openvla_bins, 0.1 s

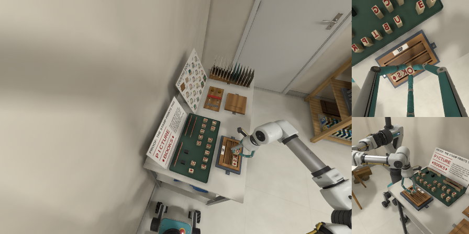R 362 200 883, -6 46 89, 99 -11 13, 24, tips 0 -20 199, 13 8 198, -17 11 199. Camera 936, -1 -55 -84

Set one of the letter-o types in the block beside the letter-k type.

128 129 129 128 128 128 13 128 128 128 128 128 128 128 128 128
